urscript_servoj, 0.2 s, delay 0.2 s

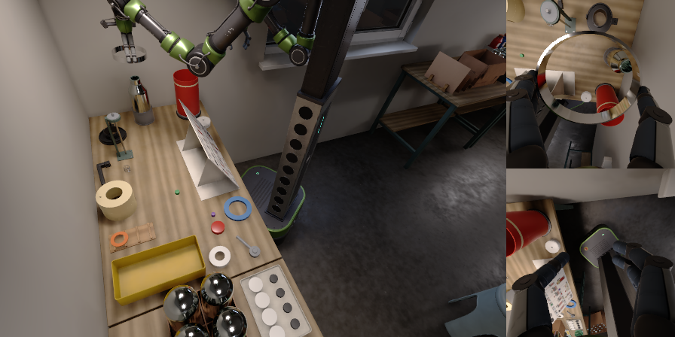R joints 1 -8 134 32 -98 137, 411 -169 388, 0 0 -100, -59 -81 0, 64, tips 0 -41 146, 12 40 147, -12 40 147. L joints 16 31 94 27 -96 137, 648 338 455, 0 7 -100, 81 -58 -4, 126, tips 0 78 144, 12 -79 144, -12 -79 144. Torso joints 798. Base. Camera -335 1091 1041, 27 -62 -74, -86 -50 11
servoj([0.0199, -0.1384, 2.3312, 0.5617, -1.7171, 2.3986]) # right
rq_move(126) # right
set_thumb([0.000, -0.041, 0.146]) # right
set_index([0.012, 0.040, 0.147]) # right
set_middle([-0.012, 0.040, 0.147]) # right
servoj([0.2726, 0.5399, 1.6400, 0.4706, -1.6839, 2.3971]) # left
rq_move(0) # left
set_thumb([0.000, 0.078, 0.144]) # left
set_index([0.012, -0.079, 0.144]) # left
set_middle([-0.012, -0.079, 0.144]) # left
set_torso([0.798])
set_base([0.000, 0.000, 0.0000])

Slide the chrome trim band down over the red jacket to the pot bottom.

servoj([0.0199, -0.1393, 2.3326, 0.5620, -1.7173, 2.3990]) # right
rq_move(125) # right
servoj([0.1776, 0.6751, 1.6168, 0.4001, -1.7455, 2.4477]) # left
rq_move(4) # left
set_thumb([0.000, 0.067, 0.148]) # left
set_index([0.012, -0.070, 0.148]) # left
set_middle([-0.012, -0.071, 0.147]) # left
set_base([0.000, 0.000, -0.0002])
